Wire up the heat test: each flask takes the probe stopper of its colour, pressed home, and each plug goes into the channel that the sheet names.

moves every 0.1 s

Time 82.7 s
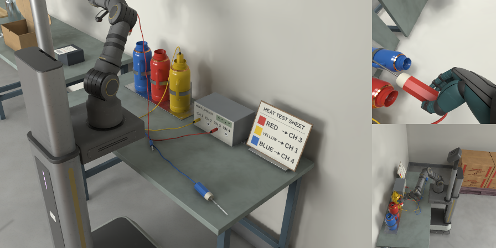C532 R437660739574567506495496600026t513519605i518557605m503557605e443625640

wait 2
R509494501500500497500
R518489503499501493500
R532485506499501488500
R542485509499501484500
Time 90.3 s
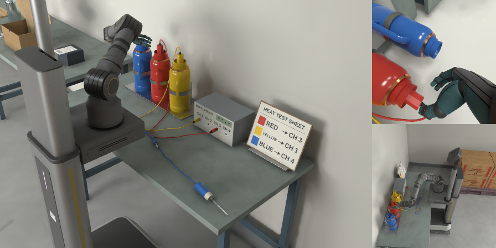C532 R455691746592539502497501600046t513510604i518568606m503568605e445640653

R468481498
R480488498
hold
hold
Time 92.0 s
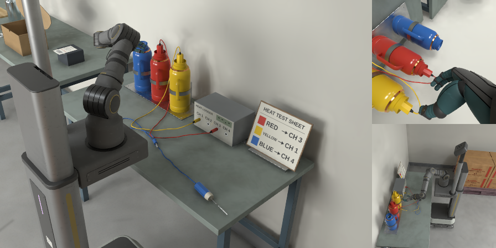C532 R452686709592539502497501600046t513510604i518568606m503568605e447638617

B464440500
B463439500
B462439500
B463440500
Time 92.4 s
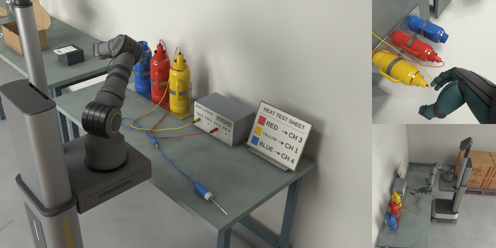C532 R457686683592539502497501600046t513510604i518568606m503568605e452638587

B464442500
B466444500
B469448499
B472453499
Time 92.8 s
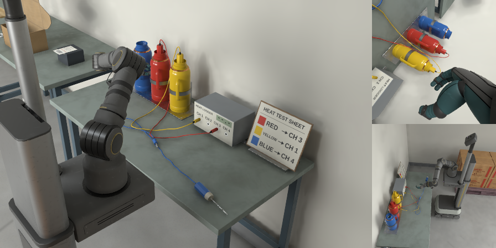C532 R461686655592539502497501600046t513510604i518568606m503568605e456639560

B474458500
B478464501
B482471500
B487478500
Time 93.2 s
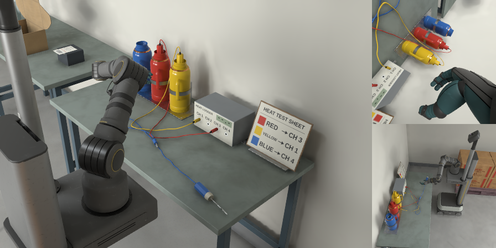C532 R465686633592539502497501600046t513510604i518568606m503568605e459639541

B491485500
hold
hold
hold
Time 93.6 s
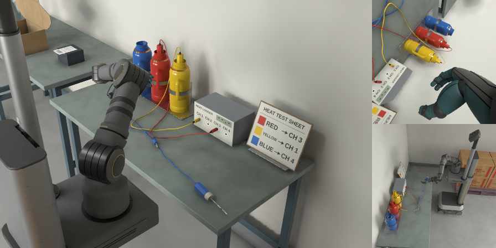C532 R465686629592539502497501600046t513510604i518568606m503568605e460639537

hold
hold
hold
hold
R506504493501503502500
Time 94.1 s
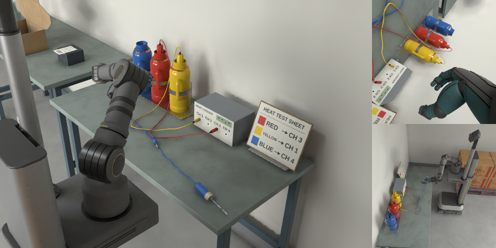C532 R465686629592539502497501600046t513510604i518568606m503568605e460639537

R512510485501506505500
R520518474502511508500
R527525466503515511500
R531529460504517513500
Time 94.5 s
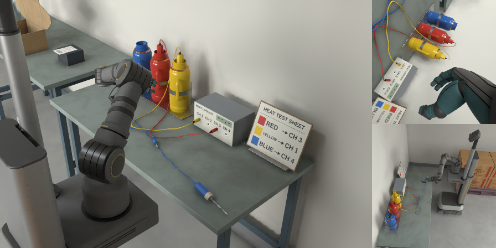C532 R470691623589546495506499600046t513510604i518568606m503568605e463637535

R533532458504519514500
R533533456505519514500e523498487
R533535456506520514500
R533536456507520513500
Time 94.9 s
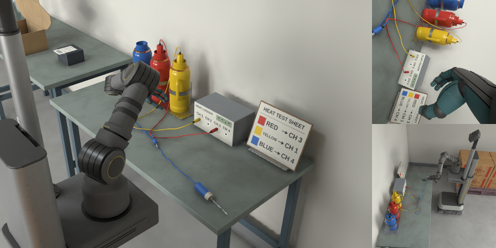C532 R480702609579559481526496596046t513510604i518568606m503568605e470636531

R533536456507520513500
R532537457508519512500
R532538457509519512500
R532539458510519512500e524506486
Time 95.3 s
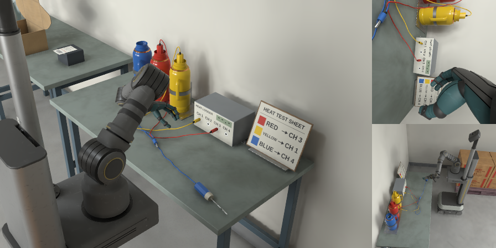C532 R489714596565571472546493588046t513510604i518568606m503568605e476636526

R532540459510520511500e525509486
R531542460511520511500
R530543461511520510500
R529545462512519509500
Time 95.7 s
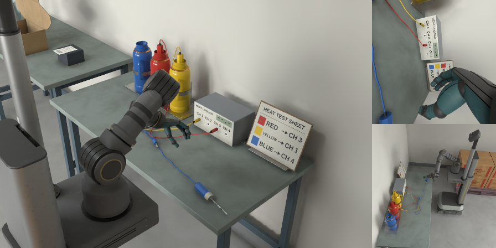C532 R499728583549581468565490575046t513510604i518568606m503568605e484639522

R529547464512519508500
R527548468512518507500e523524492
R525547472511517506500e522526493
R520540478509513505500e518525495
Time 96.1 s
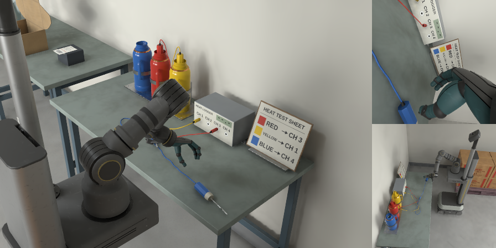C532 R506741574538588470578488561046t513510604i518568606m503568605e491646520

R515532484
R509520490
hold
hold
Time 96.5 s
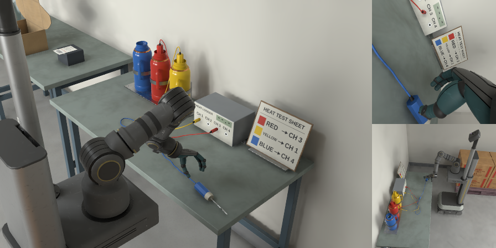C532 R510751569532591472584487553046t513510604i518568606m503568605e494651519

hold
hold
R501508497
R503516494
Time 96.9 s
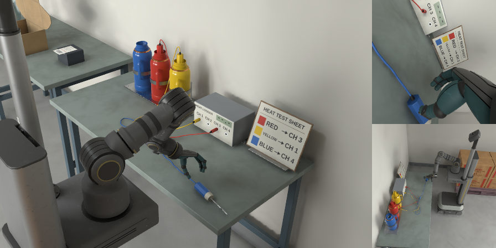C532 R511752568532591473584487553046t513510604i518568606m503568605e494651519

R504523492
R506525492
R506523492
R506520493
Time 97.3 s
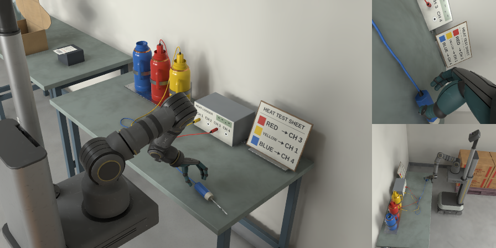C532 R512759566532591472584487553046t513510604i518568606m503568605e495656520

R506517494
R505515495
R504511496
hold
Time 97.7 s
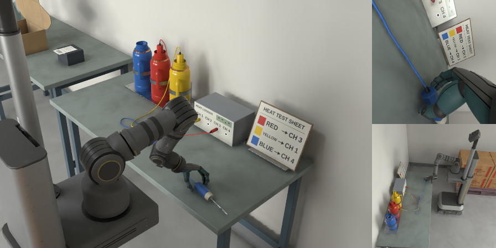C532 R513764564532591472584487553046t513510604i518568606m503568605e496659521

hold
hold
hold
R500499500
hold
R500499501
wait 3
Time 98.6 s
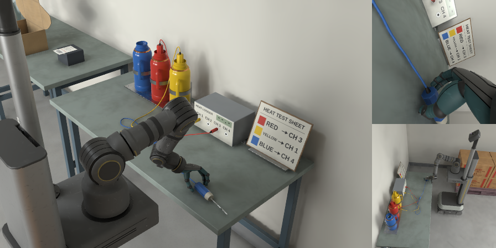C532 R514765565532591473583487553046t513510604i518568606m503568605e496660521

Rt500503500i500497500m500497500
Rt500505500i500495500m500495500
Rt500505500i500495500m500495500
Rt500504500i500494500m500495500
Rt500504500i500494500m500495500
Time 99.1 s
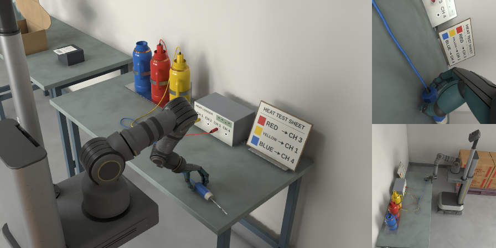C532 R514765565532591472584487553035t513515604i518562606m504563605e496660521

Rt500504500i500494500m500495500
Rt500504500i500494500m500494500
Rt500499500i500494500m500494500
Rt500504499i500496499m500499499
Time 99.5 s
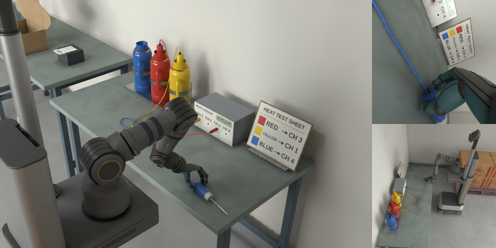C532 R514765565532591473583487553028t513516605i518556606m504558606e496659521

R500500500t501513497i500493497m500498498
Rt502522495i499490496m500496498
Rt502522494i499488496m500495498
R500498500i499487496m500493498
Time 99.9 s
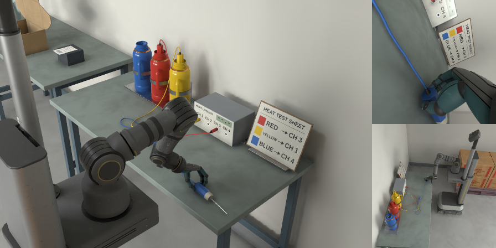C532 R514765565532591472584487553026t513518604i517556605m503558605e496660521

R499489499e501494496
R498478497i500486496e501484491
R494463494e498471487
R489453489e495460482
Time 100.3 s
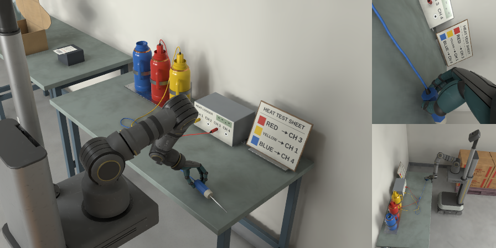C532 R513759564532591473584487553026t513519604i518556605m503558605e496655519

R483446484e490453479
R478444480e486451477
R476446477e482452476
R475451477e480455476
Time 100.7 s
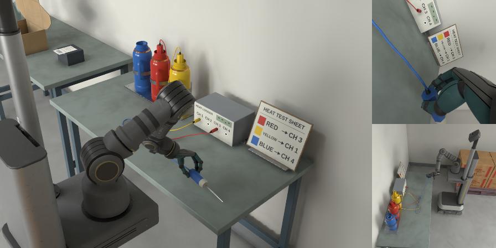C532 R508745560532591473583486553026t513519604i518556605m503558605e493640512

R479460480
R484470484
R490482490
hold
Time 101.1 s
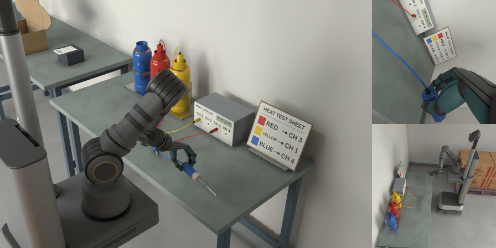C532 R501732554532591473583486553026t513519604i518556605m503558605e487630506

hold
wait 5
R501500499
hold
hold
